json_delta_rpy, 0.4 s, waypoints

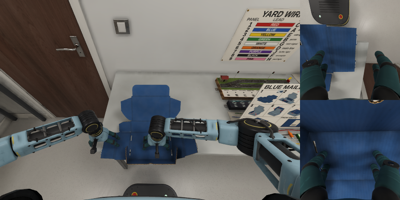R 346 -26 815, 0 0 -100, -1 100 0, 105, tips 19 -60 131, 19 61 131, -19 61 131, -19 -60 131. L 355 238 832, 0 -1 -100, -1 100 -1, 112, tips 18 66 131, 19 -67 131, -19 -66 131, -19 67 131. Base. Head 1 53. Camera 124 2 1504, 60 1 -80, 2 -100 0

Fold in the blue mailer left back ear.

{"right": {"position": {"x": 0.3, "y": -0.9, "z": -6.8}, "rotation": {"roll": 0.2, "pitch": 0.1, "yaw": 0.0}, "grip": 0.81, "thumb": {"thumb_x": 0.0, "thumb_y": 1.8, "thumb_z": 0.1}, "index": {"index_x": 0.0, "index_y": -2.9, "index_z": 0.9}, "middle": {"middle_x": 0.0, "middle_y": -1.9, "middle_z": 0.0}, "ring": {"ring_x": 0.0, "ring_y": 3.4, "ring_z": 1.0}}, "left": {"position": {"x": 90.7, "y": 36.2, "z": 1.5}, "rotation": {"roll": -0.1, "pitch": -0.9, "yaw": 0.0}, "index": {"index_x": 0.0, "index_y": 1.0, "index_z": 0.5}, "middle": {"middle_x": 0.0, "middle_y": 0.1, "middle_z": 0.0}, "ring": {"ring_x": 0.0, "ring_y": -0.1, "ring_z": 0.0}}, "base": {"forward": -0.1, "left": -0.1, "turn_left": 0.0}}
